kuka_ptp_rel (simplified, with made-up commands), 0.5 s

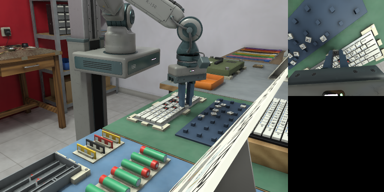R joints -105 -64 -118 105 -69 58 55, 485 -273 50, 1 0 -100, -61 -79 -1, 16. Torso joints 523. Base. Camera 712 -972 324, -45 83 -33, 88 48 1

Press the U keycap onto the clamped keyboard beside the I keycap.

PTP_REL {A1 4.37, A2 -0.46, A3 1.52, A4 8.81, A5 -5.41, A6 -1.16, A7 -20.93}
GRIP(14.0)
